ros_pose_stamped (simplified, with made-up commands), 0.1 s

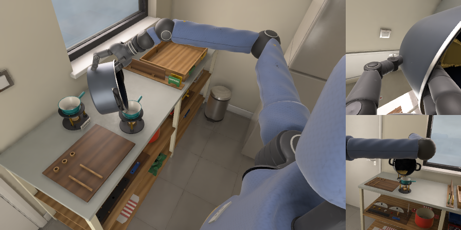R 894 -286 1265, 57 63 -52, -32 -41 -85, 0, tips 0 -10 175, 15 9 179, -15 9 178. Base. Camera 178 181 1825, 36 -59 -72, -80 -59 8
pose: {position: {x: 0.8937, y: -0.2856, z: 1.2652}, orientation: {x: -0.820, y: 0.297, z: -0.186, w: 0.453}}
gripper: {position: 0.0000}
thumb: {thumb_x: 0.0000, thumb_y: -0.0099, thumb_z: 0.1750}
index: {index_x: 0.0152, index_y: 0.0093, index_z: 0.1786}
middle: {middle_x: -0.0152, middle_y: 0.0093, middle_z: 0.1784}
base: {forward: 0.0000, left: 0.0000, turn_left: 0.000}

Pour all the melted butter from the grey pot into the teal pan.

pose: {position: {x: 0.8893, y: -0.2898, z: 1.2697}, orientation: {x: -0.817, y: 0.295, z: -0.189, w: 0.457}}
thumb: {thumb_x: 0.0000, thumb_y: 0.0116, thumb_z: 0.1635}
index: {index_x: 0.0152, index_y: -0.0142, index_z: 0.1662}
middle: {middle_x: -0.0152, middle_y: -0.0121, middle_z: 0.1670}
base: {forward: 0.0000, left: 0.0001, turn_left: 0.000}
